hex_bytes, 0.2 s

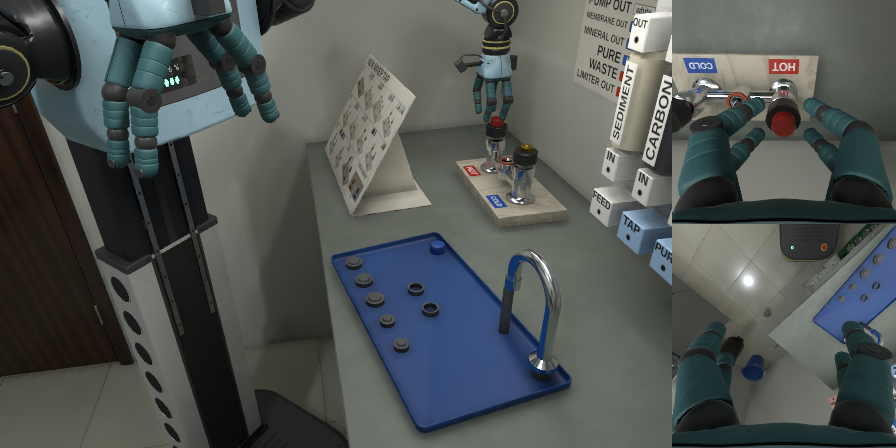R -127 141 411, 0 100 0, 61 0 79, 112, tips 19 -66 131, 19 66 131, -19 66 131, -19 -66 131. L 332 406 1158, 0 100 0, -10 0 99, 37, tips 19 27 131, 19 -26 131, -19 -29 131, -19 30 131. Base. Camera 586, -4 51 86, 100 7 0

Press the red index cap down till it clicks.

8008008008008008000008008008008008008008008008008008008007FC7FF81B800800800AD38007F37F980080080080080C8008007EB7FF800800800
